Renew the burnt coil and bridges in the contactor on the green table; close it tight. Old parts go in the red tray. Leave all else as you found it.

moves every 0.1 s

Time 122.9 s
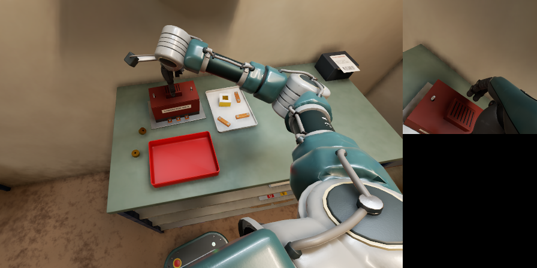C558 R477617372500600499477501597071t515504624i524590626m506590625r490540566l479539559e561587325 E476557

R504509506
hold
hold
hold
R498507499500499500500t500505500i500495500m500494500
R496514500t500511500i500490500m500489500
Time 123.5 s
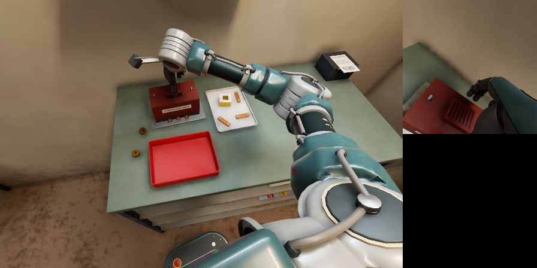C558 R479621374500600500476500597070t515504624i524589626m506589625r490540566l479539559e562588324 E476557

R497517500t500512500i500489500m500488500
R498513499501500500500t500511500i500489500m500488500
R499507498t500510500i500488500m500488500
Rt500509500i500488500m500490500
Rt500497500i500494500m500501500
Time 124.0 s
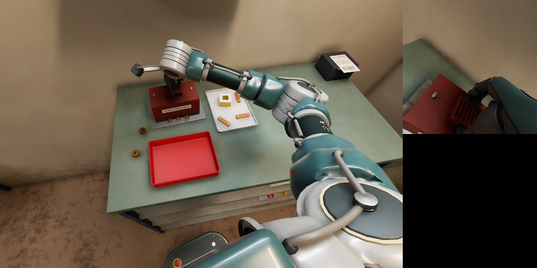C558 R478626375500600500476500597041t515518625i524573626m506573626r490540566l479539559e561590323 E476557

Rt501513497i499493498m500493497r500500499l500500499
Rt502530492i498486496m500486495r500500497l500500497
R500498497t504543484i497480493m499480492
R500488498t504540485r500500497
R499476499t504541484i498477493m499478492r500500497l501501498
